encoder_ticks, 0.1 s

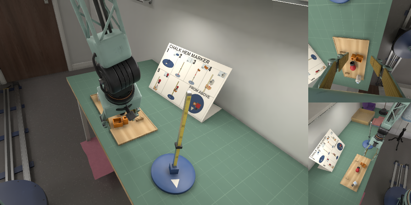R joints 32 47 119 55 33 12, 650 -207 111, 16 43 -89, -99 12 -12, 93. Torso joints 163. Camera 431 -754 640, 46 66 -60, 84 -54 6
2410,2578,3397,2673,2426,2186,93,163

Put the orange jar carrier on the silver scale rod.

2380,2594,3380,2662,2436,2308,93,163
